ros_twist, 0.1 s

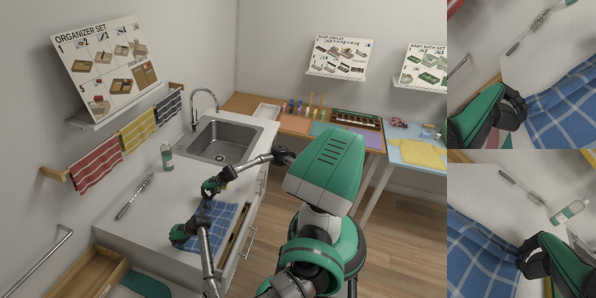R 550 -124 169, 0 0 -100, 100 -1 0, 0, tips 16 43 122, 23 56 124, 6 54 124, -10 43 56, -22 42 51. L 554 152 173, -1 1 -100, -100 0 1, 0, tips 16 -43 122, 23 -55 124, 6 -53 123, -11 -43 56, -22 -42 51. Base. Camera 153 718 1164, 29 -75 -59, -93 -36 1

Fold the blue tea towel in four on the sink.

right_twist: {linear: {x: 0.020, y: 0.000, z: -0.032}, angular: {x: 0.04, y: 0.01, z: -0.04}}
right_gripper: {position: 0.000}
right_thumb: {thumb_x: 0.000, thumb_y: 0.000, thumb_z: 0.000}
right_index: {index_x: 0.000, index_y: 0.000, index_z: 0.000}
right_middle: {middle_x: 0.000, middle_y: 0.000, middle_z: 0.000}
right_ring: {ring_x: 0.000, ring_y: 0.000, ring_z: 0.000}
right_little: {little_x: 0.000, little_y: 0.000, little_z: 0.000}
left_twist: {linear: {x: 0.022, y: -0.002, z: -0.031}, angular: {x: 0.00, y: 0.00, z: 0.00}}
left_gripper: {position: 0.000}
left_thumb: {thumb_x: 0.000, thumb_y: 0.000, thumb_z: 0.000}
left_index: {index_x: 0.000, index_y: 0.000, index_z: 0.000}
left_middle: {middle_x: 0.000, middle_y: 0.000, middle_z: 0.000}
left_ring: {ring_x: 0.000, ring_y: 0.000, ring_z: 0.000}
left_little: {little_x: 0.000, little_y: 0.000, little_z: 0.000}
cmd_vel: {linear: {x: 0.000, y: 0.000}, angular: {z: 0.00}}
